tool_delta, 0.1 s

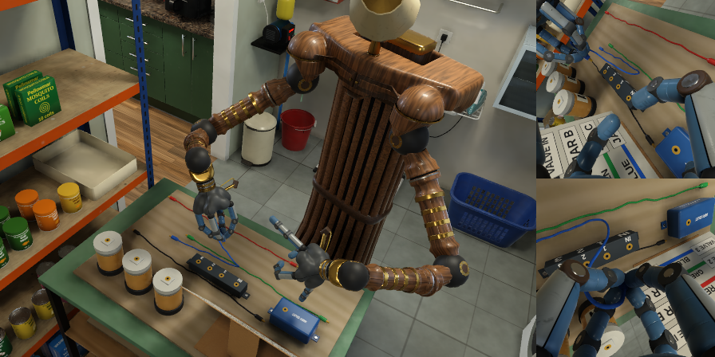R -33 1144 1030, 33 89 -30, -6 -29 -95, 7, tips 0 -15 175, 12 0 174, 0 12 173, -15 0 174. L 171 1108 916, -57 56 60, 71 -4 71, 27, tips 0 24 163, 146 0 157, 0 -23 163, -146 0 158. Base. Camera 1364, 7 65 76, 99 -11 0

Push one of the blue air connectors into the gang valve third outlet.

R464491501511486501493t500518488i475498482m499479486r530497478 L498497501501501500501t500501500i501500499m500500500r500500501 B500500500
